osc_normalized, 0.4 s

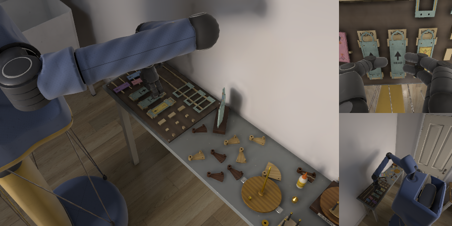R 604 -2 854, 1 -1 -100, 1 -100 1, 35, tips 0 -29 158, 15 29 160, -15 29 160. Base. Camera 58 -1063 2033, 34 56 -75, 82 -57 -5

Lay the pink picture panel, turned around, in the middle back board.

[0.101, 0.545, -0.005, 0.004, 0.009, -0.102, 0.53, 0.000, 0.000, 0.000, 0.000, 0.000, 0.000, 0.000, 0.000, 0.000, 0.000, 0.000, 0.000]
